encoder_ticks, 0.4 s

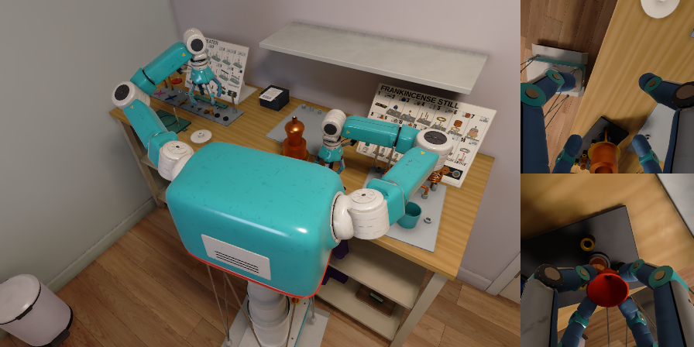R joints 82 44 -70 116 -90 90 88, 375 -109 971, 0 0 -100, -100 0 0, 34, tips 0 -23 123, 23 0 123, 0 24 123, -24 0 123. L joints 80 83 -43 103 -70 115 100, 394 382 1177, 0 0 -100, 57 82 0, 80, tips 0 47 123, 47 0 123, 0 -46 123, -47 0 123. Torso joints 451. Base. Camera -469 -287 1798, 63 35 -70, 41 -91 -8
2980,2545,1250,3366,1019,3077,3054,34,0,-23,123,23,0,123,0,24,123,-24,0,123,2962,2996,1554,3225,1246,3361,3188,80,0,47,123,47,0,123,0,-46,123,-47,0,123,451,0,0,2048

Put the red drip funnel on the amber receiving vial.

2987,2499,1241,3342,1008,3074,3075,19,0,-14,119,11,0,118,0,11,118,-10,0,117,2962,2996,1555,3225,1247,3361,3188,80,0,47,123,47,0,123,0,-47,123,-46,0,123,451,0,0,2048
